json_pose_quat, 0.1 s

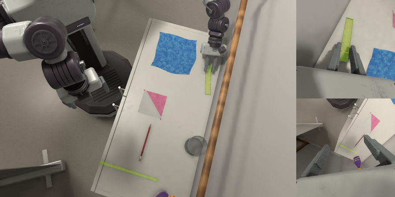R 445 -28 356, 0 0 -100, 0 100 0, 104. L 483 502 8, 65 -45 -62, -57 -82 0, 24. Camera 694 47 1045, -22 12 -97, 47 88 0
{"right": {"position": [0.445, -0.028, 0.356], "rotation": [0.001, 0.000, -1.000, 0.000], "gripper": 0.104}, "left": {"position": [0.483, 0.502, 0.008], "rotation": [0.130, 0.858, -0.266, 0.419], "gripper": 0.024}}

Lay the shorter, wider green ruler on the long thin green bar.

{"right": {"position": [0.445, -0.027, 0.356], "rotation": [0.000, 0.000, -1.000, 0.000]}, "left": {"position": [0.491, 0.476, 0.035], "gripper": 0.014}}
